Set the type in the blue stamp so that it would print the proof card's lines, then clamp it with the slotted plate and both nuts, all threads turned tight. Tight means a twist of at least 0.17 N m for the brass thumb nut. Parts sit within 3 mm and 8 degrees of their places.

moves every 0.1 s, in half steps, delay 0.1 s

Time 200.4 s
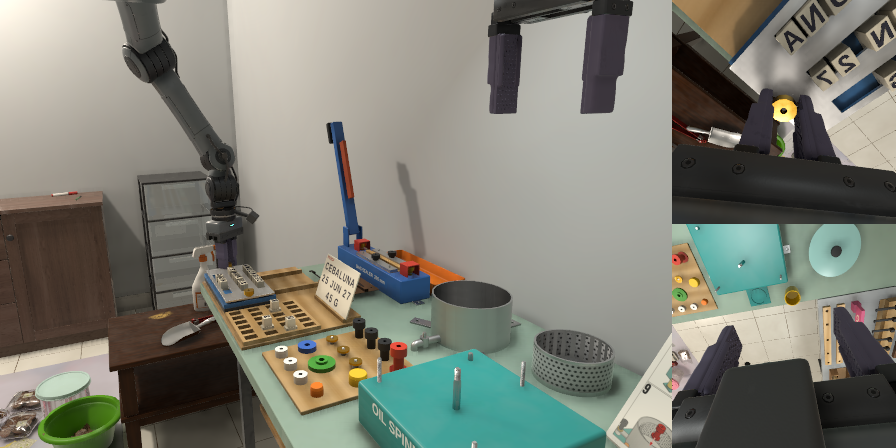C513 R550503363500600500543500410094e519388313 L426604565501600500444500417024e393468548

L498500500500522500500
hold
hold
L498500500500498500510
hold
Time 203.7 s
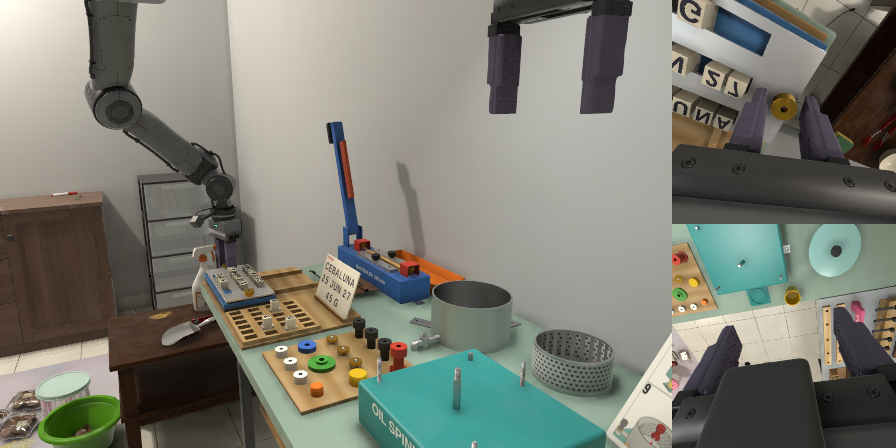C513 R550503363500600500543500410094e519388312 L425604565500600500427500568034e385494512

L502500502500390500500
L502500502502390500500
L500500500502392500500
L500500500500392500500
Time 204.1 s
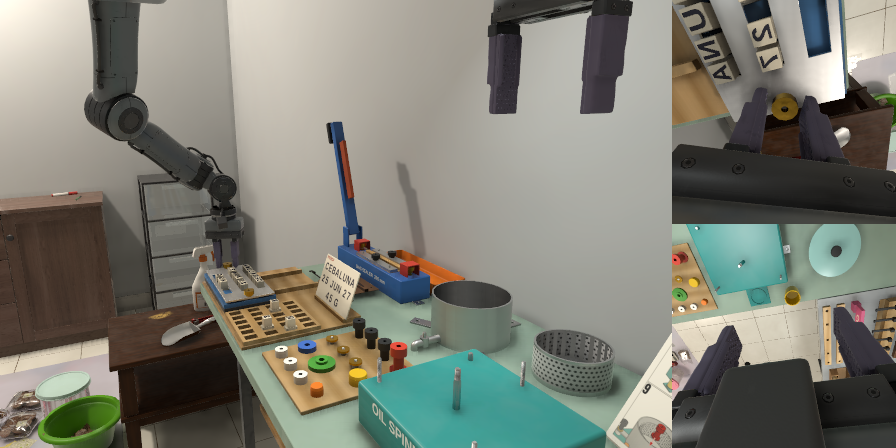C513 R550503363500600500543500410094e519388313 L426604565501600500402501480034e393502498

L500500500500400500500
L500500500500440502500
L500500498500480502500
hold
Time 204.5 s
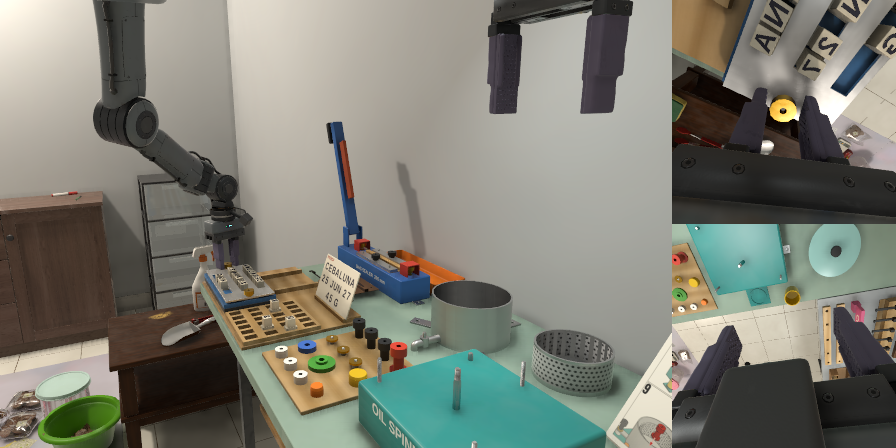C513 R550502363500600500543500410094e519388313 L426604565500600500429500430034e399504493

L500500502500502500466
hold
hold
hold
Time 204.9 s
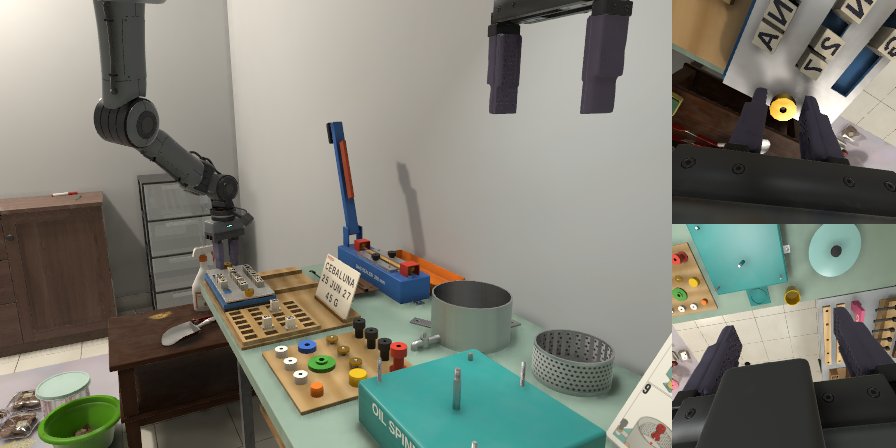C513 R550503363500600500543500410094e519388312 L425604565500600500430500429027e399504493

hold
hold
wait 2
L502500500500544500500
L502500500500590500500
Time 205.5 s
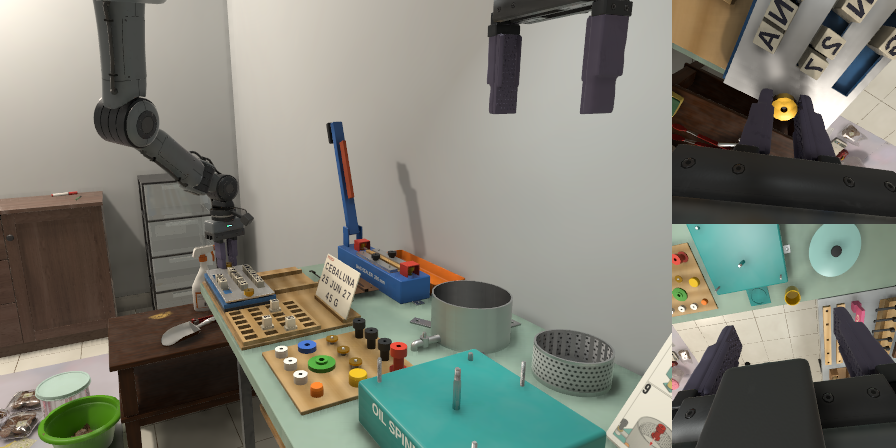C513 R550503363500600500543500410094e519388312 L425604565500600500427500432024e398503494

L502500500500604500500
L502500500500604500500
L502500500500606500500
L502500500500606500500
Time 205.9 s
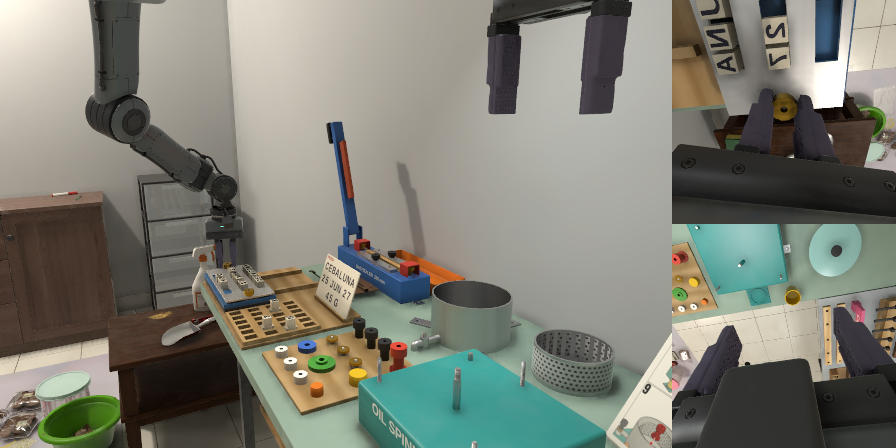C513 R550503363500600500543500410094e519388312 L425604565500600500400500495024e391500501

L502500500500604500500
L502500500500604500500
L502500500500604500500
L502500500500604500500
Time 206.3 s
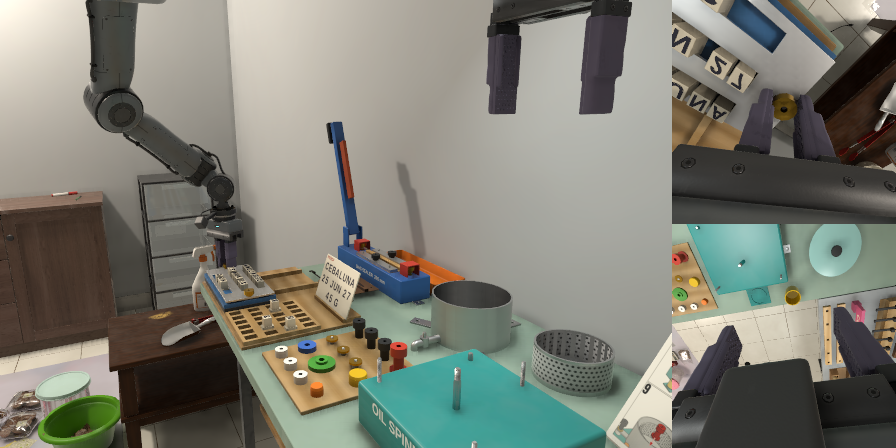C513 R550503363500600500543500410094e519388312 L425604565500600500427500569024e385495512

L502500500500604500500
L502500500500604500500
L502500500500604500500
L502500500500604500500
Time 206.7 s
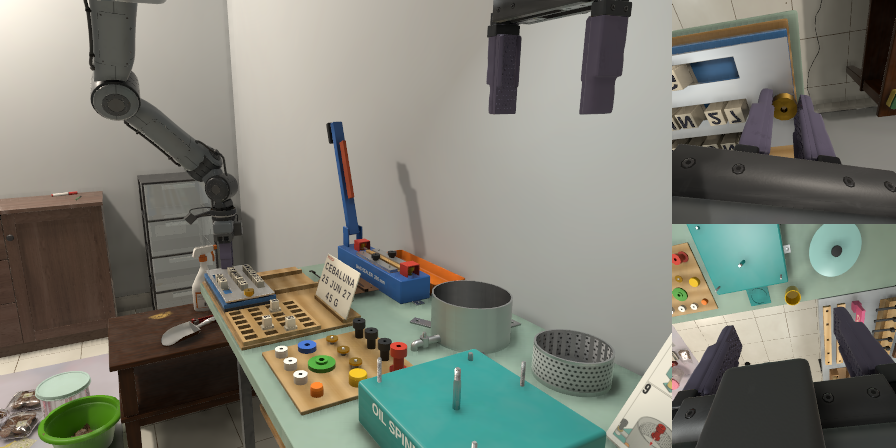C513 R550503363500600500543500410094e519388312 L425604565500600500499500600024e383488523

L502500500500604500500
L502500500500604500500
L502500500500606500500
L502500500500606500500
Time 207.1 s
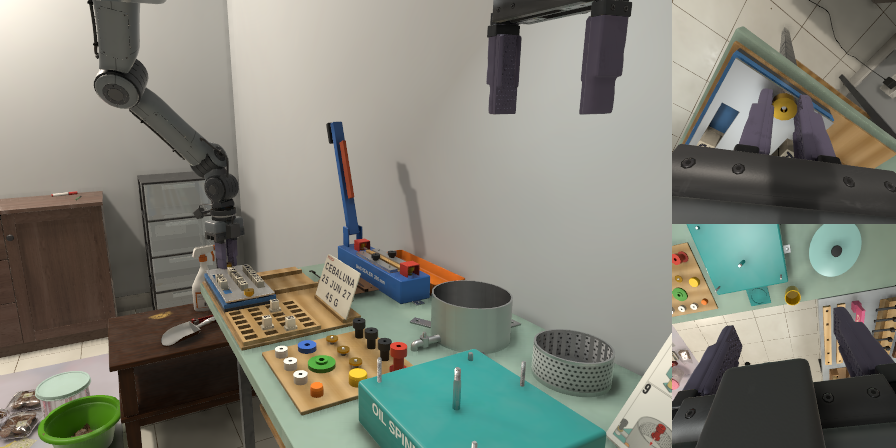C513 R550503363500600500543500410094e519388312 L425604565500600500571500570024e383482531

L502500500500604500500
L502500498500604500500
L502500498500604500500
L502500498500604500500
